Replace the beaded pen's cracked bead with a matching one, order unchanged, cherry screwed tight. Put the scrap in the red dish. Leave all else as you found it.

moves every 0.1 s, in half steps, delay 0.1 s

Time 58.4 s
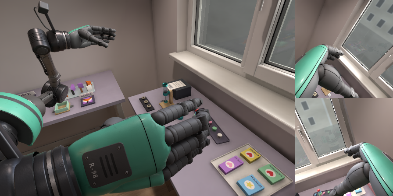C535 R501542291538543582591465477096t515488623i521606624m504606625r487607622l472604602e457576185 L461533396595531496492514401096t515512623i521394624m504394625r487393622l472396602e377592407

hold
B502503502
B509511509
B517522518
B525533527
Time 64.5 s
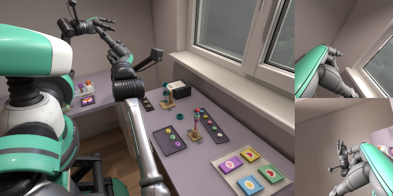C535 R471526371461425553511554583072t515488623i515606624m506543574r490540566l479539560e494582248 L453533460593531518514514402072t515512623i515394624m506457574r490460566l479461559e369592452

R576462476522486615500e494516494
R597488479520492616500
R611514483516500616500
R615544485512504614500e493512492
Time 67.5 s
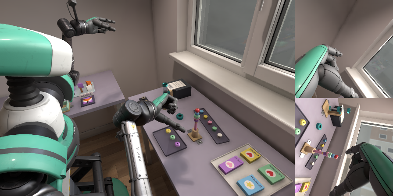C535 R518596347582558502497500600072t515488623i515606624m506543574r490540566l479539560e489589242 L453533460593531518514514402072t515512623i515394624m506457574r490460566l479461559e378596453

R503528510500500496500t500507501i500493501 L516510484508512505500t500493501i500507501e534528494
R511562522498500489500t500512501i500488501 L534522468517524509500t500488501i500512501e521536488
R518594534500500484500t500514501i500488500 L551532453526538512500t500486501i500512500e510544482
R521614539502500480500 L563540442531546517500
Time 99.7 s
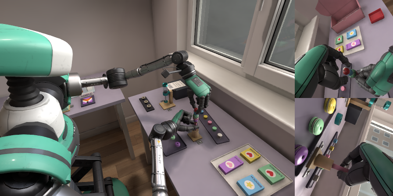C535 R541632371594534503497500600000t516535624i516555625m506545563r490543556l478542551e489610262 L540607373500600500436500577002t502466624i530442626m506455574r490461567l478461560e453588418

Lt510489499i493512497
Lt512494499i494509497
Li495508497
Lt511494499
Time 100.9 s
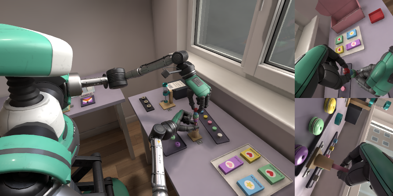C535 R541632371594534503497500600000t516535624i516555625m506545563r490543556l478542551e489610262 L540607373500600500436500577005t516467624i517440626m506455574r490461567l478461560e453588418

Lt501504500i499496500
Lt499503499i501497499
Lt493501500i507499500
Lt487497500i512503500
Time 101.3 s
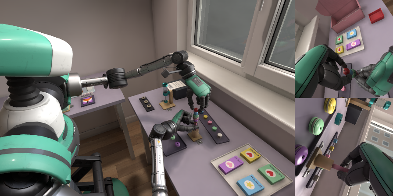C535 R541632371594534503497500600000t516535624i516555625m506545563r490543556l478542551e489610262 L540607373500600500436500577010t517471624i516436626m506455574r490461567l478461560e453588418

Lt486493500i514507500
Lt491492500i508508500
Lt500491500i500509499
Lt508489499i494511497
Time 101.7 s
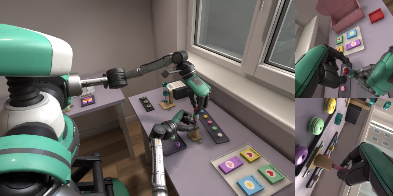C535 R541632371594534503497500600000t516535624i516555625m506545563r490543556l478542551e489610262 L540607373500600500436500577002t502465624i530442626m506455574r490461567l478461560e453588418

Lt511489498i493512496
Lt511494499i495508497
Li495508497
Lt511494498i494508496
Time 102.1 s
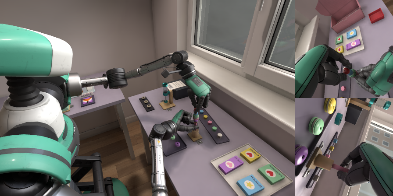C535 R541632371594534503497500600000t516535624i516555625m506545563r490543556l478542551e489610262 L540607373500600500436500577000t505461624i527446626m506455574r490461567l478461560e453588418

Lt511492497i494509496
Lt511491496i494510495
Lt511489496i495511495
Rt502518493i502488495 Li496512495
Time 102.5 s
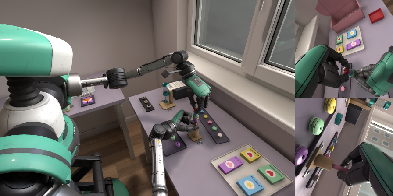C535 R541632371594534503497500600000t516535624i516555625m506545563r490543556l478542551e489610262 L540607373500600500436500577003t511466624i522442626m506455574r490461567l478461560e453588418

Lt509487495i497513495
hold
Lt502501499i497499499
Lt501504500i498496500
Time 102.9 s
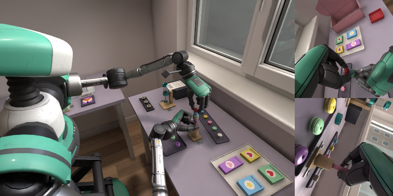C535 R541632371594534503497500600000t516536624i516555625m506545563r490543556l478542551e489610262 L540608373500600500436500577005t518467624i516440626m506455574r490461567l478461560e453588418

Lt500504500
Lt495502500i504498500
Lt489499500i511501500
Lt485494500i514506500
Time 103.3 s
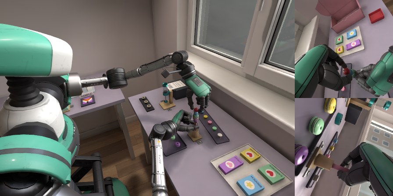C535 R541632371594534503497500600000t516536624i516555625m506545563r490543556l478542551e489610262 L540607373500600500436500577010t517471624i516436626m506455574r490461567l478461560e453588418

Lt488492500i511507500
Lt496491499i503509499
Lt505490499i496510498
Lt511489498i493512496
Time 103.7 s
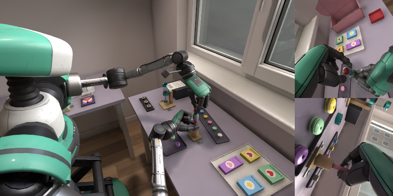C535 R541632371594534503497500600000t516536624i516555625m506545563r490543556l478542551e489610262 L540607373500600500436500577000t502462624i529445626m506455574r490461567l478461560e453588418

Lt511494500i494508498
Lt511494499i495508497
Lt511494499
Lt511493498i495509496
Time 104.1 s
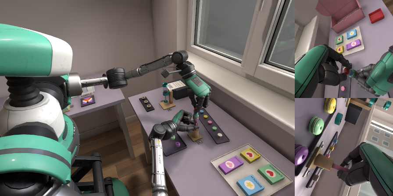C535 R541632371594534503497500600000t516536624i516555625m506545563r490543556l478542551e489610262 L540607373500600500436500577000t506463624i526445626m506455574r490461567l478461560e453588418

Lt511491497i494509496
Lt512490496i494510495
Li494511495
Lt511488495
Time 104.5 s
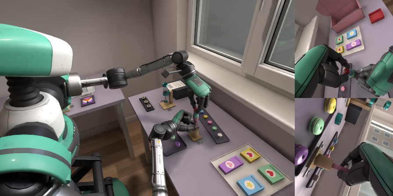C535 R541632371594534503497500600000t516536624i516555625m506545563r490543556l478542551e489610262 L540607373500600500436500577003t511466624i521441627m506455574r490461567l478461560e453588418

hold
Lt503500499i498500499
Lt501503500i499498500
Lt500504500i499496500
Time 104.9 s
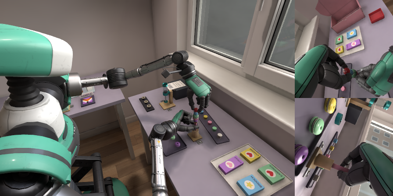C535 R541632371594534503497500600000t516536624i516555625m506545563r490543556l478542551e489610262 L540607373500600500436500577006t518468624i516439626m506455574r490461567l478461560e453588418

Lt497503500i502497500
Lt491501500i508500500
Lt486496500i513504500
Lt487492500i513508500
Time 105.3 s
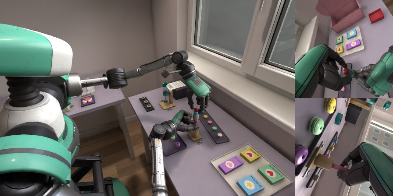C535 R541632371594534503497500600000t516536624i516555625m506545563r490543556l478542551e489610262 L540607373500600500436500577010t512471624i521436626m506455574r490461567l478461560e453588418

Lt493491499i507508499
Lt502490499i499509498
Lt509489499i493511497
Lt511490499i493512497
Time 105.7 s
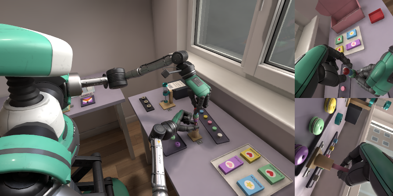C535 R541632371594534503497500600000t516536624i516555625m506545563r490543556l478542551e489610262 L540607373500600500436500577000t503462624i530445625m506455574r490461567l478461560e453588418

Lt511494499i495508497
Li495508497
Lt511494498i494508496
Lt512492497i494508496
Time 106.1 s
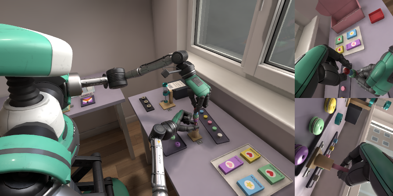C535 R541632371594534503497500600000t516536624i516555625m506545563r490543556l478542551e489610262 L540607373500600500436500577000t506463624i526445626m506455574r490461567l478461560e453588418

Li494509495
Lt512489496i495510495
Li495512495
Lt509487495
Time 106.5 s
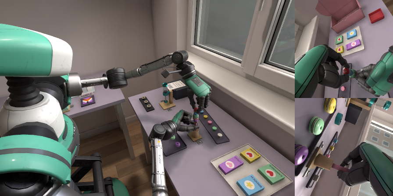C535 R541632371594534503497500600000t516536623i516555625m506545563r490543556l478542551e489610262 L540607373500600500436500577004t512466624i520441626m506455574r490461567l478461560e453588418

hold
Lt503501500i499499500
Lt501504500i499496500
Lt499504500i500496500
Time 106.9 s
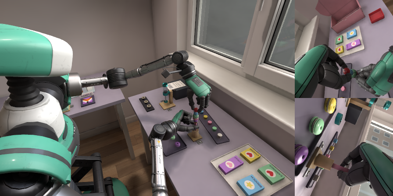C535 R541632371594534503497500600000t516536624i516555625m506545563r490543556l478542551e489610262 L540607373500600500436500577006t517468624i515439626m506455574r490461567l478461560e453588418

Lt494502500i505498500
Lt488498500i511502500
Lt486494500i514507500
Lt490492499i510508499
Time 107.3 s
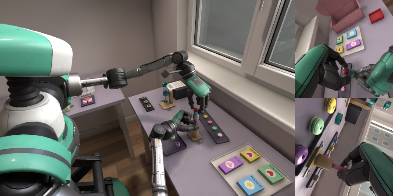C535 R541632371594534503497500600000t516536623i516555625m506545563r490543556l478542551e489610262 L540607373500600500436500577009t509470624i523437626m506455574r490461567l478461560e453588418

Lt498491499i502509499
Lt506490499i495510498
Lt510489499i492512497
Lt511494499i494508497
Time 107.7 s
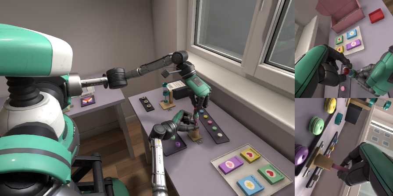C535 R541632371594534503497500600000t516536624i516555625m506545563r490543556l478542551e489610262 L540607373500600500436500577000t504462624i528446626m506455574r490461567l478461560e453588418

Lt511494499
Lt512493498i496508496
Li495509496
Lt511491496
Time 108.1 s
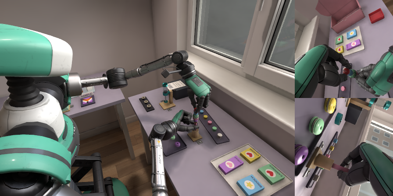C535 R541632371594534503497500600000t516536623i516555625m506545563r490543556l478542551e489610262 L540607373500600500436500577000t507464624i525444626m506455574r490461567l478461560e453588418

Lt511490496i494510495
Lt511488495
Li496512495
Lt507487496
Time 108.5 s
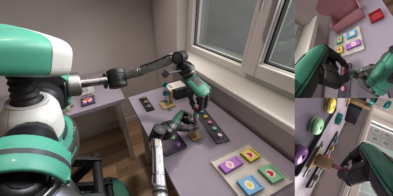C535 R541632371594534503497500600000t516536623i516555625m506545563r490543556l478542551e489610262 L540607373500600500436500577004t515467624i518441626m506455574r490461567l478461560e453588418

Lt501501500i498500500
Lt500504500i499497500
Lt499505500i499496500
Lt495503500i503497500
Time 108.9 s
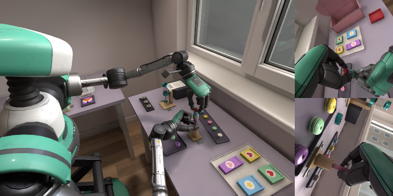C535 R541632371594534503497500600000t516536623i516556625m506545563r490543556l478542551e489610262 L540607373500600500436500577007t518468624i515439626m506455574r490461567l478461560e453588418

Lt489500500i509500500
Lt485495500i513505500
Lt487492500i512507500
Lt495491499i505508499
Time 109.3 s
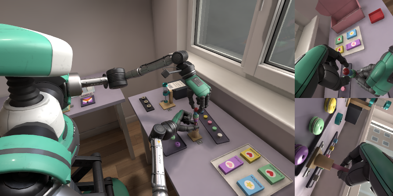C535 R541632371594534503497500600000t516536623i516555625m506545563r490543556l478542551e489610262 L540607373500600500436500577007t505469624i527439626m506455574r490461567l478461560e453588418

Lt504490499i498510498
Lt510489498i493512496
Lt512493499i494509497
hold
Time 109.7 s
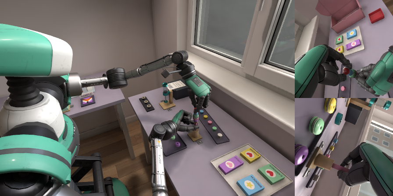C535 R541632371594534503497500600000t516536623i516555625m506545563r490543556l478542551e489610262 L540607373500600500436500577000t504461624i528447625m506455574r490461567l478461560e453588418

Lt511494499i495507497
Lt511492498i495508496
Lt511491497i494509496
Lt511490496i494510495
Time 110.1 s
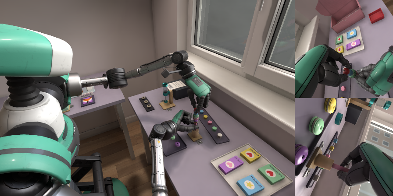C535 R541632371594534503497500600000t516536623i516555625m506545563r490543556l478542551e489610262 L540607373500600500436500577000t508465624i525444626m506455574r490461567l478461560e453588418

Lt511489495i494511495
hold
Lt508486496i498512496
Lt502500500i498500500
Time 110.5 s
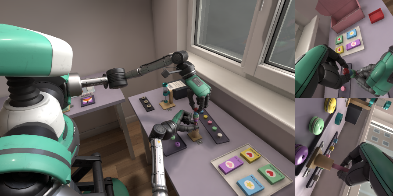C535 R541632371594534503497500600000t516536623i516555625m506545563r490543556l478542551e489610262 L540607373500600500436500577004t516467624i517441626m506455574r490461567l478461560e453588418

Lt501502500i498498500
Lt500505500i499496500
Lt498503499i501497499
Lt492501500i507499500
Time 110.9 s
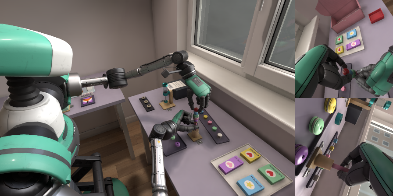C535 R541632371594534503497500600000t516536623i516555625m506545563r490543556l478542551e489610262 L540607373500600500436500577009t518470624i515437626m506455574r490461567l478461560e453588418

Lt487497500i512503500
Lt486493500i513507500
Lt491492500i508508500
Lt500491500i501509499
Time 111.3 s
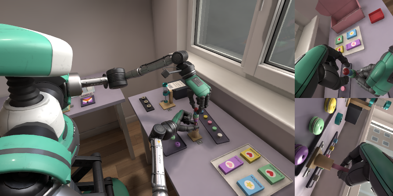C535 R541632371594534503497500600000t516536623i516555625m506545563r490543556l478542551e489610262 L540607373500600500436500577006t505468624i527440626m506455574r490461567l478461560e453588418

Lt508489499i494511497
Lt511489498i492512496
Lt511494499i494507497
hold
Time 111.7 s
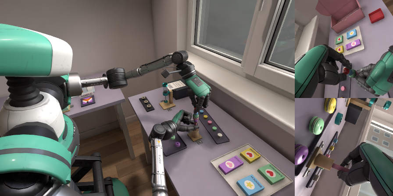C535 R541632371594534503497500600000t516536623i516555625m506545563r490543556l478542551e489610262 L540607373500600500436500577000t504462624i527446626m506455574r490461567l478461560e453588418

Lt512493498
Lt511491497i495508496
Lt511490496i494509496
Lt511489495i494510495
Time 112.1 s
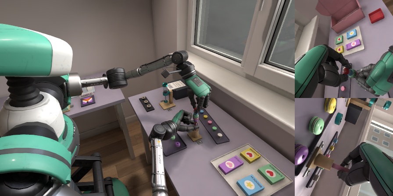C535 R541632371594534503497500600000t516536623i516555625m506545563r490543556l478542551e489610262 L540607373500600500436500577001t509466625i524443626m506455574r490461567l478461560e453588418

Lt510487495i496511495
Lt509486495i498512495
Li499513496
Lt502500499i498499500
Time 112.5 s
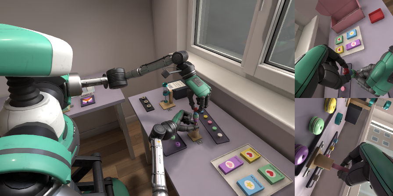C535 R541632371594534503497500600000t516536623i516555625m506545563r490543556l478542551e489610262 L540608373500600500436500577005t516468624i517440626m506455574r490461567l478461560e453588418

Lt500504500i498496500
Li500496500
Lt494502500i504498500
Lt488499500i510501500
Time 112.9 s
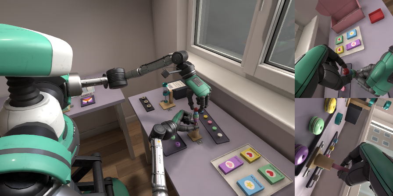C535 R541632371594534503497500600000t516536623i516555625m506545563r490543556l478542551e489610262 L540607373500600500436500577010t518471624i515437626m506455574r490461567l478461560e453588418

Lt485494500i513506500
Lt488492500i511507500
Lt497491499i504508499
Lt506490499i497510498
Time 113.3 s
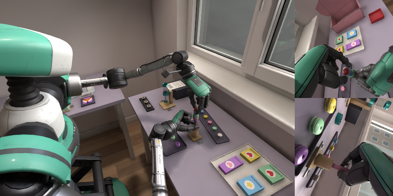C535 R541632371594534503497500600000t516536623i516555625m506545563r490543556l478542551e489610262 L540607373500600500436500577001t502465624i530442626m506455574r490461567l478461560e453588418

Lt511489498i493512496
Lt511494499i494508497
Lt511494499
Li495508497
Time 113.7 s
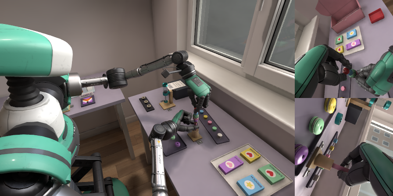C535 R541632371594534503497500600000t516536623i516555625m506545563r490543556l478542551e489610262 L540607373500600500436500577000t505462624i527446626m506455574r490461567l478461560e453588418

Lt511492497i495508496
Lt511491497i494509496
Rt501516494i502487495 Lt511489496
Lt511488496i495511496
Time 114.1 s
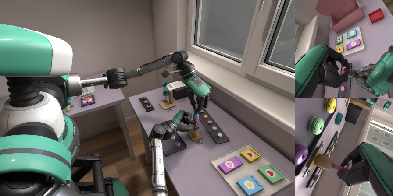C535 R541632371594534503497500600000t516536623i516555625m506545563r490543556l478542551e489610262 L540607373500600500436500577002t509466624i522442626m506455574r490461567l478461560e453588418

Lt510487495i496512495
hold
Lt503499499i497500499
Lt501502500i499497500
